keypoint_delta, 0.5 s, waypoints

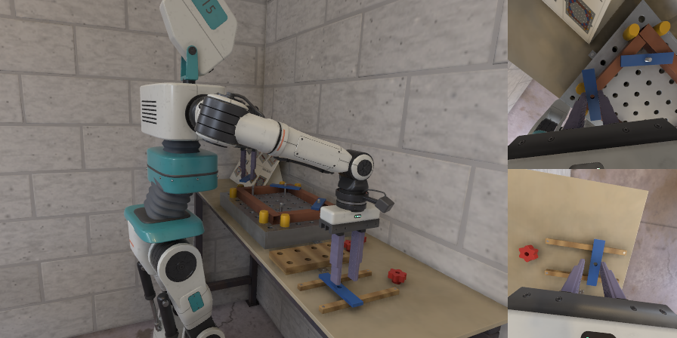R 220 376 677, 0 100 0, -92 0 -39, 38. L -16 290 1316, -1 100 0, 95 1 -31, 28. Base. Camera 424, 1 19 98, 100 -3 0

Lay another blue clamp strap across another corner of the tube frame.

R500500500499500500500500500 L522509458474499505528499491 B500500500
